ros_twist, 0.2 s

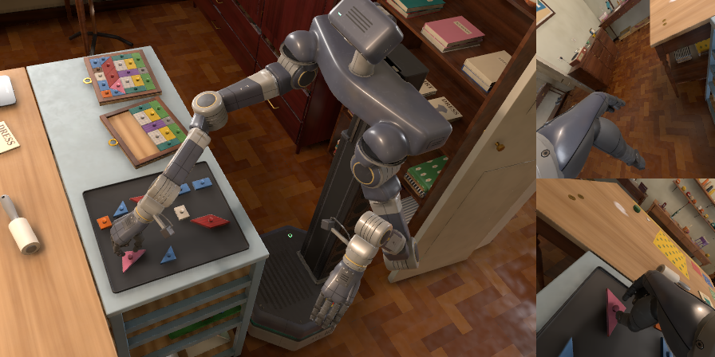R 701 19 51, 0 0 -100, 100 0 0, 11, tips 15 29 124, 15 65 125, 7 44 74, -10 40 66, -21 39 60. L 310 421 170, 0 0 -100, -87 -50 0, 96, tips 15 12 123, 21 -106 124, 4 -106 125, -13 -107 122, -28 -104 102. Base. Camera 848 786 1296, -39 -52 -75, -88 46 14

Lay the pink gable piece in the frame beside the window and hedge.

right_twist: {linear: {x: 0.001, y: 0.004, z: -0.035}, angular: {x: 0.00, y: 0.00, z: 0.00}}
right_gripper: {position: 0.011}
right_thumb: {thumb_x: 0.000, thumb_y: 0.000, thumb_z: 0.000}
right_index: {index_x: 0.000, index_y: 0.000, index_z: 0.000}
right_middle: {middle_x: 0.000, middle_y: 0.000, middle_z: 0.000}
right_ring: {ring_x: 0.000, ring_y: 0.000, ring_z: 0.000}
right_little: {little_x: 0.000, little_y: 0.000, little_z: 0.000}
left_twist: {linear: {x: 0.000, y: 0.000, z: 0.000}, angular: {x: 0.00, y: 0.00, z: 0.00}}
left_gripper: {position: 0.096}
left_thumb: {thumb_x: 0.000, thumb_y: 0.000, thumb_z: 0.000}
left_index: {index_x: 0.000, index_y: 0.000, index_z: 0.000}
left_middle: {middle_x: 0.000, middle_y: 0.000, middle_z: 0.000}
left_ring: {ring_x: 0.000, ring_y: 0.000, ring_z: 0.000}
left_little: {little_x: 0.000, little_y: 0.000, little_z: 0.000}
cmd_vel: {linear: {x: 0.000, y: 0.000}, angular: {z: 0.00}}
